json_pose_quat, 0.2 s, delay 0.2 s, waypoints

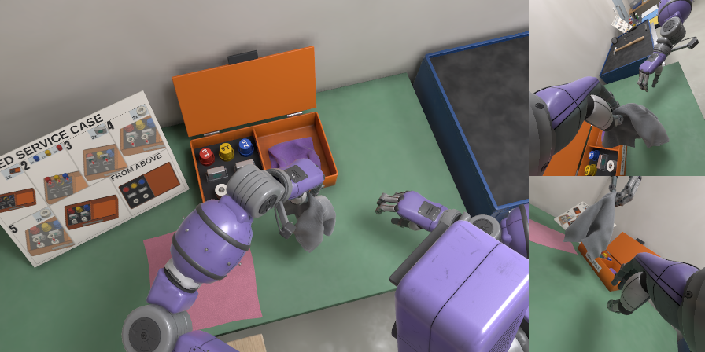R 381 -150 101, 41 27 -88, 73 48 48, 30, tips 15 24 124, 24 69 125, 6 70 126, -10 40 66. L 434 45 274, 2 -5 -100, -33 94 -6, 0, tips 16 -43 122, 21 -57 125, 4 -56 125, -13 -52 122. Base. Camera 69 255 1300, 39 -13 -91, -38 -93 -3
{"right": {"position": [0.381, -0.150, 0.101], "rotation": [0.119, 0.458, 0.853, 0.220], "gripper": 0.030, "thumb": [0.015, 0.024, 0.124], "index": [0.024, 0.069, 0.125], "middle": [0.006, 0.070, 0.126], "ring": [-0.010, 0.040, 0.066]}, "left": {"position": [0.434, 0.045, 0.274], "rotation": [0.005, -0.166, 0.986, -0.029], "gripper": 0.000, "thumb": [0.016, -0.043, 0.122], "index": [0.021, -0.057, 0.125], "middle": [0.004, -0.056, 0.125], "ring": [-0.013, -0.052, 0.122]}, "base": [0.000, 0.000, 0.000]}

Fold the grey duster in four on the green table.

{"right": {"position": [0.382, -0.141, 0.103], "rotation": [0.118, 0.429, 0.862, 0.243], "index": [0.024, 0.070, 0.125], "middle": [0.006, 0.069, 0.126], "ring": [-0.010, 0.040, 0.065]}, "left": {"position": [0.429, 0.048, 0.278], "rotation": [0.000, -0.030, 0.999, -0.026], "gripper": 0.001, "thumb": [0.016, -0.051, 0.119], "index": [0.020, -0.048, 0.122], "middle": [0.004, -0.053, 0.123]}}
